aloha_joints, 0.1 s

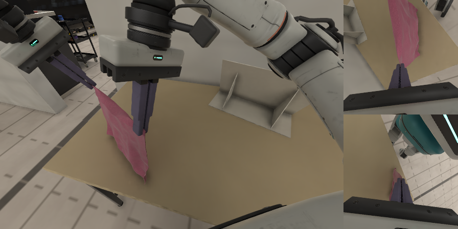R joints 100 22 -67 103 115 -98 59, 338 -2 287, -14 26 -96, -47 83 29, 2. L joints 93 35 -64 79 94 -94 76, 571 141 286, 21 -37 -91, -45 79 -42, 3. Torso joints 380. Base. Head -15 45. Camera 149 -21 502, 69 -19 -70, -26 -96 0
[1.630, 0.615, -1.113, 1.383, 1.646, -1.640, 1.320, 0.02, 1.739, 0.385, -1.174, 1.804, 2.010, -1.718, 1.036, 0.02, 0.380, 0.000, 0.000, 0.000, -0.268, 0.778]

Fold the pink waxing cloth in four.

[1.557, 0.587, -1.117, 1.397, 1.598, -1.527, 1.327, 0.01, 1.703, 0.447, -1.211, 1.845, 1.949, -1.738, 0.986, 0.00, 0.380, 0.000, 0.000, 0.000, -0.269, 0.778]
